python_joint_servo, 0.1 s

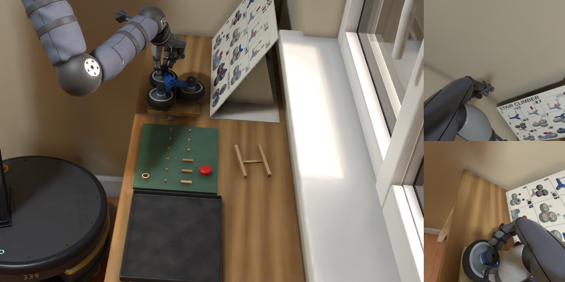R joints 21 42 -53 112 39 -54 4, 425 -105 838, 0 -1 -100, 64 77 -1, 35, tips 15 21 124, 24 71 125, 6 72 125, -10 40 66, -22 40 59. L joints 87 -7 -36 71 26 -115 41, 610 -23 1313, 0 0 -100, -100 0 0, 96, tips 15 12 123, 21 -106 124, 4 -106 125, -13 -107 122, -28 -104 102. Torso joints 782. Camera 110 -1605 1815, 24 74 -63, 97 -24 8
right.servo_j([0.367, 0.729, -0.917, 1.960, 0.683, -0.946, 0.065])
right.gripper.move(0.035)
right.move_thumb(0.015, 0.021, 0.124)
right.move_index(0.024, 0.071, 0.125)
right.move_middle(0.006, 0.072, 0.125)
right.move_ring(-0.010, 0.040, 0.066)
right.move_little(-0.022, 0.040, 0.059)
left.servo_j([1.521, -0.115, -0.636, 1.246, 0.453, -2.009, 0.718])
left.gripper.move(0.096)
left.move_thumb(0.015, 0.012, 0.123)
left.move_index(0.021, -0.106, 0.124)
left.move_middle(0.004, -0.106, 0.125)
left.move_ring(-0.013, -0.107, 0.122)
left.move_little(-0.028, -0.104, 0.102)
torso.move(0.782)

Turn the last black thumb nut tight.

right.servo_j([0.569, 0.773, -1.072, 1.824, 1.168, -0.892, -0.516])
right.move_thumb(0.015, 0.021, 0.125)
right.move_little(-0.021, 0.039, 0.060)
left.servo_j([1.519, -0.114, -0.636, 1.248, 0.453, -2.009, 0.718])
